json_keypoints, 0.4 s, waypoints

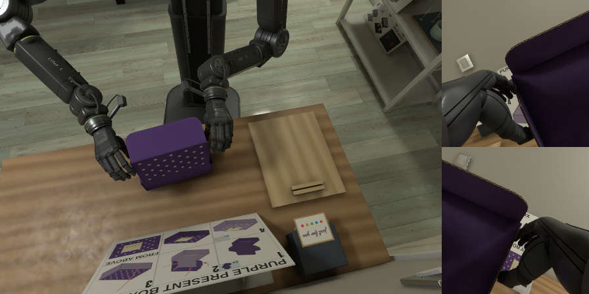R 597 -126 971, 44 52 -73, 77 20 61, 54, tips 12 6 104, 17 73 106, 3 73 105, -11 73 102, -23 75 92. L 529 74 971, 68 -12 -72, -71 -32 -62, 59, tips 12 -1 104, 18 -73 105, 4 -73 105, -11 -73 102, -24 -75 91. Base. Camera 839 91 1636, -41 1 -91, -2 100 2
{"right": {"points": [543.8, -188.6, 1058.2, 568.3, -133.5, 948.0, 625.5, -118.9, 993.1], "thumb": [11.9, 5.8, 104.1], "index": [17.4, 72.7, 105.6], "middle": [3.0, 72.7, 105.4], "ring": [-10.7, 73.2, 102.2], "little": [-23.5, 74.9, 91.8]}, "left": {"points": [447.0, 87.8, 1057.8, 500.7, 61.1, 946.6, 557.0, 86.4, 995.6], "thumb": [12.2, -1.4, 103.5], "index": [17.7, -72.9, 105.0], "middle": [3.5, -72.7, 105.2], "ring": [-11.0, -72.9, 101.9], "little": [-23.7, -75.4, 91.4]}, "base": [0.0, 0.0, 0.000]}

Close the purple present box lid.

{"right": {"points": [543.8, -187.0, 1058.3, 567.3, -131.7, 947.8, 625.4, -116.4, 993.6], "thumb": [13.9, 4.8, 104.1], "index": [17.4, 72.9, 105.6], "middle": [3.0, 72.9, 105.4], "ring": [-10.6, 72.8, 102.3], "little": [-23.5, 74.9, 92.0]}, "left": {"points": [453.4, 84.7, 1060.1, 504.8, 55.4, 948.9, 561.4, 78.2, 995.6], "thumb": [14.5, -3.9, 104.9], "index": [17.7, -73.2, 105.0], "middle": [3.6, -73.0, 105.2], "ring": [-11.0, -73.1, 101.9], "little": [-23.6, -75.3, 91.4]}, "base": [0.0, 0.1, 0.000]}
